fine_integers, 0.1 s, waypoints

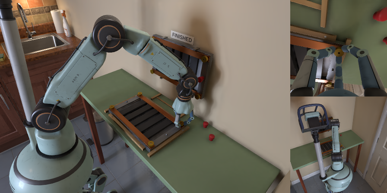R 452 -245 44, 1 0 -100, -26 -97 0, 19, tips 0 -17 146, 17 8 146, -14 9 146. Base. Camera -75 -644 677, 49 64 -59, 78 -62 -2
45159,-24487,4352,-31138,4154,-83,1941,0,-1744,14570,1715,757,14646,-1426,912,14563,0,0,0

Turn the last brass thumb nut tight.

45295,-24631,4462,-31184,4029,-126,532,0,-441,13921,-289,-100,13538,70,-93,13612,-6,-31,0
